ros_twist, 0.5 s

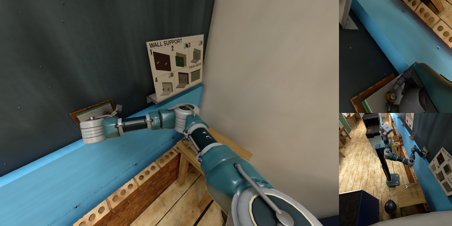R 661 -20 1154, 99 8 -7, -3 -48 -88, 15, tips 15 26 124, 16 68 125, 6 43 74, -10 40 66, -21 39 59. Base. Head -32 40. Camera 127 -47 1541, 65 -40 -65, -53 -85 0

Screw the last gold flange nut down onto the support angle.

twist: {linear: {x: 0.001, y: 0.001, z: 0.000}, angular: {x: 0.01, y: 0.00, z: 0.00}}
gripper: {position: 0.008}
thumb: {thumb_x: 0.000, thumb_y: 0.011, thumb_z: 0.000}
index: {index_x: -0.002, index_y: -0.007, index_z: 0.000}
middle: {middle_x: 0.000, middle_y: 0.000, middle_z: 0.000}
ring: {ring_x: 0.000, ring_y: 0.000, ring_z: 0.000}
little: {little_x: 0.000, little_y: 0.000, little_z: 0.000}
cmd_vel: {linear: {x: 0.000, y: 0.000}, angular: {z: 0.000}}
head: {pan: 0.00, tilt: 0.00}
